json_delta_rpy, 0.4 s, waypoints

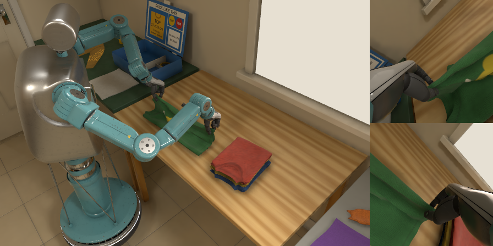R 612 -263 72, -13 -6 -99, 91 39 -15, 0, tips 16 39 123, 16 56 124, 6 45 63. L 466 84 78, -13 -5 -99, -92 -37 14, 0, tips 15 -38 123, 16 -55 124, 7 -45 63. Base. Camera 196 -1210 989, 23 73 -64, 93 -35 -7

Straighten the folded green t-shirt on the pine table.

{"right": {"position": {"x": 15.1, "y": 6.6, "z": -18.1}, "rotation": {"roll": -1.0, "pitch": 1.6, "yaw": 0.0}, "thumb": {"thumb_x": 0.7, "thumb_y": 6.1, "thumb_z": -2.1}, "index": {"index_x": 0.4, "index_y": -4.7, "index_z": -1.3}, "middle": {"middle_x": -0.1, "middle_y": 0.1, "middle_z": 0.0}}, "left": {"position": {"x": 16.2, "y": 7.5, "z": -20.2}, "rotation": {"roll": -0.9, "pitch": 1.7, "yaw": 0.0}, "thumb": {"thumb_x": 0.4, "thumb_y": -6.2, "thumb_z": -2.1}, "index": {"index_x": 0.9, "index_y": 5.4, "index_z": -1.9}, "middle": {"middle_x": -0.1, "middle_y": 0.1, "middle_z": 0.6}}}
